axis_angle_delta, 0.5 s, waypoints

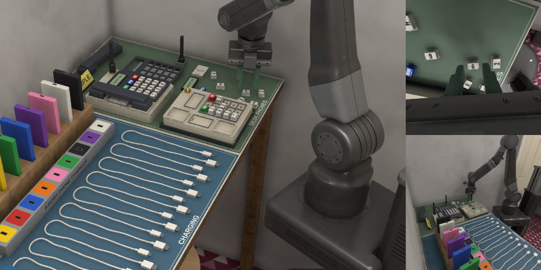R 436 -106 34, 0 0 -100, -74 -67 0, 29. Base. Camera -466 1027 1013, 53 -57 -63, -71 -70 3

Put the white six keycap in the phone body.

position: 0.0 0.0 -1.2
base: 0.0 0.0 0.0
